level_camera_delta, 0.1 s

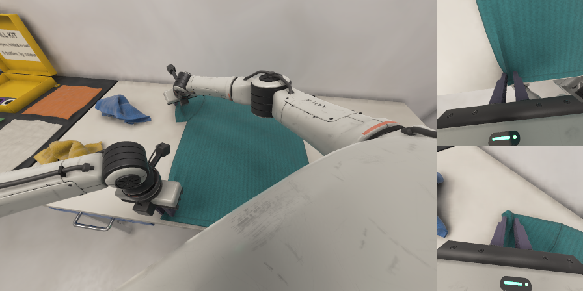R -199 474 651, -32 72 61, 88 0 47, 20. L -150 479 137, 0 100 1, 99 0 -14, 17. Base. Head -32 52. Camera 1293, 0 78 62, 100 0 0

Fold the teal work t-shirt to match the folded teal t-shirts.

R504502502499500499490 L503502499500500500491 B500500500 E501500
